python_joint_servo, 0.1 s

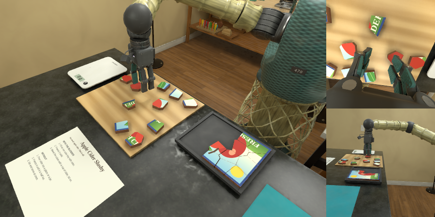R joints 126 61 60 97 -74 -89 -133, 740 -443 63, 1 0 -100, -28 -96 -1, 55. Torso joints 593. Camera 1183 5 505, -58 -46 -68, -62 78 0
arm.servo_j([2.191, 1.063, 1.039, 1.685, -1.284, -1.554, -2.320])
arm.gripper.move(0.055)
torso.move(0.593)

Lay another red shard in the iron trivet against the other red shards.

arm.servo_j([2.197, 1.104, 1.025, 1.669, -1.307, -1.567, -2.372])
